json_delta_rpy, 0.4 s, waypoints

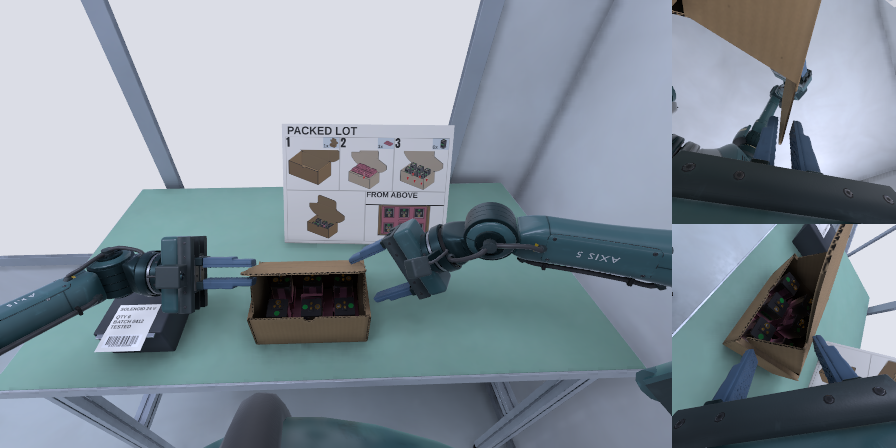R 418 -145 156, 32 64 -69, 60 43 68, 70. L 419 51 220, -26 -96 8, 67 -12 73, 16. Base. Camera 111 -18 572, 73 -16 -67, -21 -98 0

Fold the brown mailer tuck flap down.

{"right": {"position": {"x": -0.1, "y": -0.1, "z": -0.4}, "rotation": {"roll": -0.1, "pitch": 0.1, "yaw": 0.1}, "grip": 0.63}, "left": {"position": {"x": 0.0, "y": -0.1, "z": 0.0}, "rotation": {"roll": 0.1, "pitch": 0.0, "yaw": 0.1}, "grip": 0.00}}
